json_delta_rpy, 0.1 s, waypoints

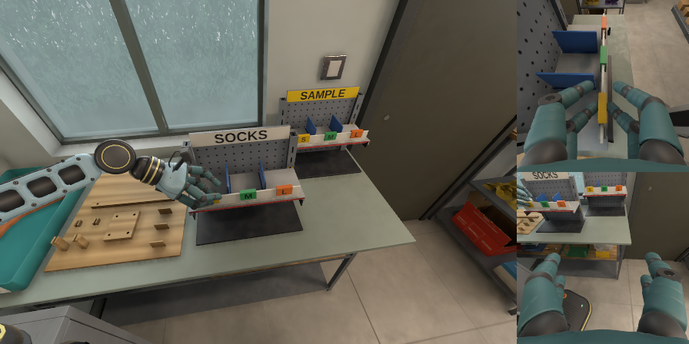R 181 -401 267, 79 39 -48, 42 -90 -5, 112, tips 19 -66 131, 19 66 131, -19 66 131, -19 -66 131. L 452 198 200, 28 -70 -66, -94 -35 -2, 25, tips 18 21 131, 19 -20 131, -19 -13 133, -19 12 133. Base. Head 11 44. Camera 131 16 612, 71 14 -69, 19 -98 0

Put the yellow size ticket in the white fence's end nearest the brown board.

{"right": {"position": {"x": -0.4, "y": 0.3, "z": 0.2}, "rotation": {"roll": 0.5, "pitch": 0.1, "yaw": 0.5}}, "left": {"position": {"x": -1.0, "y": -0.1, "z": 12.6}, "rotation": {"roll": 0.4, "pitch": 0.5, "yaw": -0.5}, "grip": 0.26, "thumb": {"thumb_x": 0.0, "thumb_y": 2.5, "thumb_z": 0.0}, "index": {"index_x": 0.0, "index_y": -2.5, "index_z": 0.0}, "middle": {"middle_x": 0.0, "middle_y": -1.4, "middle_z": -0.3}, "ring": {"ring_x": 0.0, "ring_y": 1.5, "ring_z": -0.2}}, "base": {"forward": 0.5, "left": 0.4, "turn_left": 0.0}, "head": {"pan": 0.0, "tilt": -0.2}}
